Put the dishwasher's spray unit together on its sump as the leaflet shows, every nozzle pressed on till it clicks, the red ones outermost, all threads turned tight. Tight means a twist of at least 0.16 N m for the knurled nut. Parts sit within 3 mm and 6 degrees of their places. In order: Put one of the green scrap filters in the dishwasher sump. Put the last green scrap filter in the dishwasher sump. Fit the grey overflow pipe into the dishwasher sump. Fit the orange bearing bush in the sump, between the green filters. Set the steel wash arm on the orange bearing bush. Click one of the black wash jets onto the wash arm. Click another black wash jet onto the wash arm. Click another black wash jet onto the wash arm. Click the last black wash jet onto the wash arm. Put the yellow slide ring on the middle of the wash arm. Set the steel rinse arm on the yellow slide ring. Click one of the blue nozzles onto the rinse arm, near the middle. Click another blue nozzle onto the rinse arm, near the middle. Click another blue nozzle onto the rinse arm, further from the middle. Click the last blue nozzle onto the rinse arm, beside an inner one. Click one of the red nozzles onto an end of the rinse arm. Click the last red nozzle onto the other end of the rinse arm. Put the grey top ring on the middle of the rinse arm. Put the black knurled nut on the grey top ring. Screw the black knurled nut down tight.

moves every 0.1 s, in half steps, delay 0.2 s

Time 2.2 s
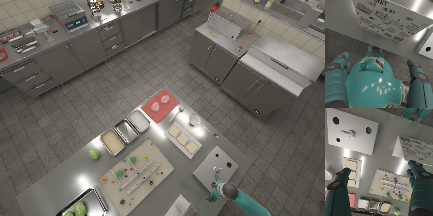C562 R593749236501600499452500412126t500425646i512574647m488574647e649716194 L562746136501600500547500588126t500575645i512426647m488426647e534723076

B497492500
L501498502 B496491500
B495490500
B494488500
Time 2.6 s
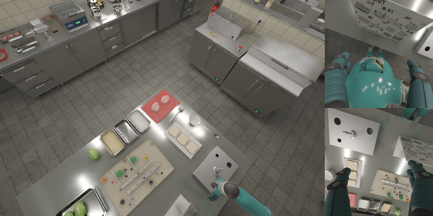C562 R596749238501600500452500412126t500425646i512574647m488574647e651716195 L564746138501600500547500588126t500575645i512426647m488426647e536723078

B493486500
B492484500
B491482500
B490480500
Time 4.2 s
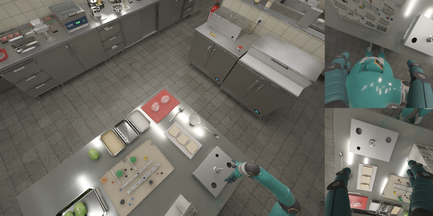C562 R631749263501600500452500412126t500425646i512574647m488574647e685716219 L600746163501600500547500588126t500575645i512426647m488426647e570723102

B483464500
B482463500
B481462500
B481461500
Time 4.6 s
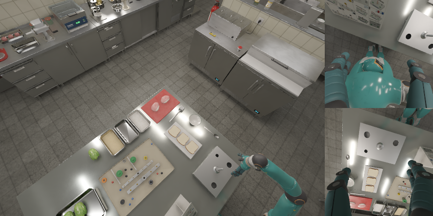C562 R645749273501600500452500412126t500425646i512574647m488574647e698716229 L614746173501600500547500588126t500575645i512426647m488426647e584723112

B481461500
B481461500
B481460500
B481459500
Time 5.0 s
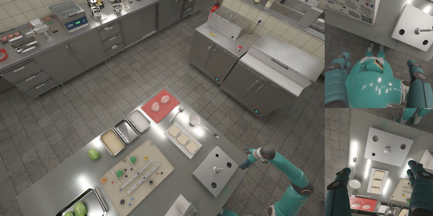C562 R660749284501600500452500412126t500425646i512574647m488574647e714716240 L629746184501600500547500588126t500575645i512426647m488426647e599723123

B480459499
B480459499
B480459500
B480459501
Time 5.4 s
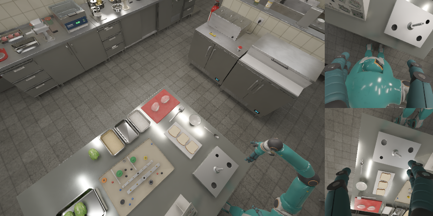C562 R674749294501600500452500412126t500425646i512574647m488574647e729716252 L643746194501600500547500588126t500575645i512426647m488426647e615723135

B480459500
B480459500
B480460500
B480460500
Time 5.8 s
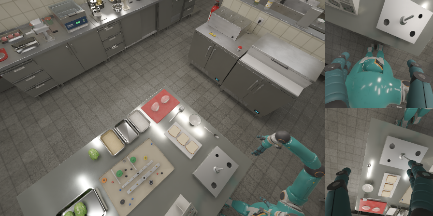C562 R692749307501600500452500412126t500425646i512574647m488574647e746716263 L661746207501600500547500588126t500575645i512426647m488426647e631723146

B481460500
B481460500
B481461500
B481461500
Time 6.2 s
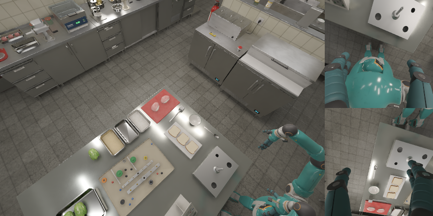C562 R706749317501600500452500412126t500425646i512574647m488574647e761716275 L675746217501600500547500588126t500575645i512426647m488426647e647723157

B482462500
B482463500
B483464500
B483465500
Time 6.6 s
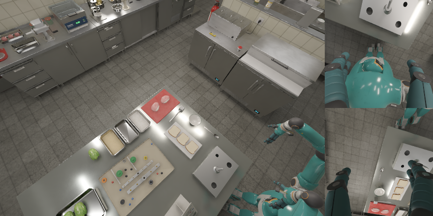C562 R723749329501600500452500412126t500425646i512574647m488574647e777716285 L692746229501600500547500588126t500575645i512426647m488426647e662723168

B483466500
B484467500
B485468500
B485469499
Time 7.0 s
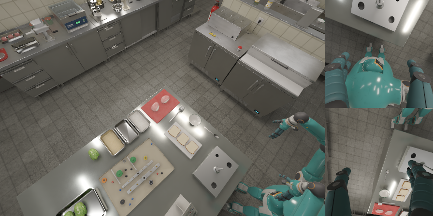C562 R737749339501600500452500412126t500425646i512574647m488574647e790716295 L705746239501600500547500588126t500575645i512426647m488426647e676723178

B486470500
B486472500
B487474500
B488475500
